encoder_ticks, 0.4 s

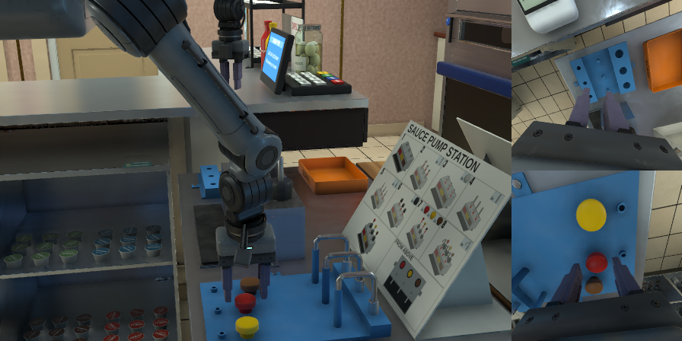R joints 66 63 -118 98 -37 -8 30, 340 -360 39, 0 17 -99, -100 2 0, 52. L joints 113 65 -130 112 -69 2 14, 416 384 275, 0 0 -100, 86 -51 0, 26. Torso joints 580. Base. Camera 217 -1286 561, 15 94 -31, 99 -16 -2
2801,2768,707,3157,1629,1962,2385,52,3330,2785,574,3324,1261,2068,2207,26,580,0,0,2048

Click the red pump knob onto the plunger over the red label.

2779,2748,707,3127,1649,1967,2380,52,3330,2785,574,3323,1261,2069,2207,26,580,0,0,2048
